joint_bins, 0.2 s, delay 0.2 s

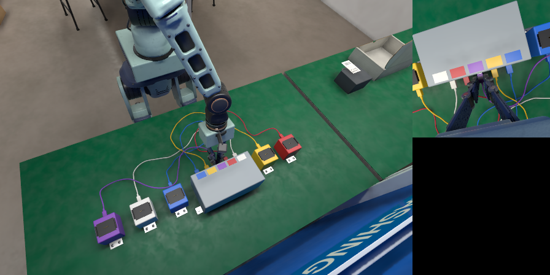R joints 21 41 33 125 104 -23 77, 464 48 63, 20 -1 -98, -2 -100 1, 14. Torso joints 411. Base. Camera 721 -159 764, -43 26 -86, 45 89 5

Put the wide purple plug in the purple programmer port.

127 126 127 130 126 129 130 0 128 128 128 128
